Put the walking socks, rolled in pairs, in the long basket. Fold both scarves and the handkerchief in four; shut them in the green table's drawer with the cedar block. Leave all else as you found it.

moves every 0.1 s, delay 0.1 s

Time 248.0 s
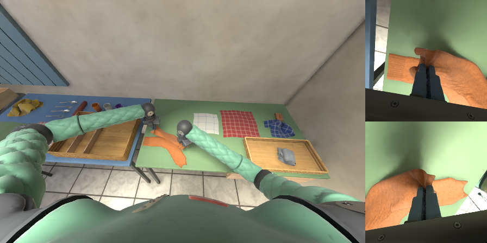C552 R502697348500600501553500415003e607670282 L445697382501600500600499498003e345610311 E500552

R494511488e497502498 L495510489
R495512488 L495511488
R495512488 L495511488
R494512487 L494511487
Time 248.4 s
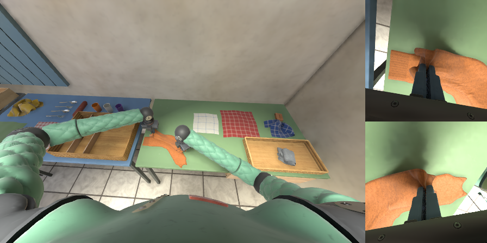C552 R499703344500600501553501415003e606671279 L443703377501600500600499498003e343611308 E500552

R494511487 L493510487
R493511486 L493511486
R493511486 L493511485
R494511487 L494511487
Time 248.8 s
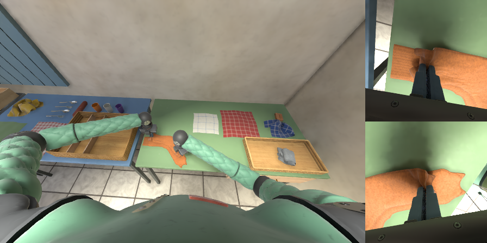C552 R496708338500600501553501415003e604673275 L440708372501600500600499498003e341612304 E500552

R495512488 L495512488
R497511492 L497512492
R498510495 L498510496
R500509498 L500508498e504503503
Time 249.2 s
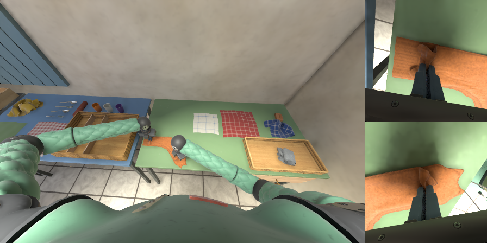C552 R494714335500600501553501415003e603674273 L438714369501600500600499498003e341614301 E500552

R501507499 L501506499e504502504
R501503499 L501503499
hold
hold
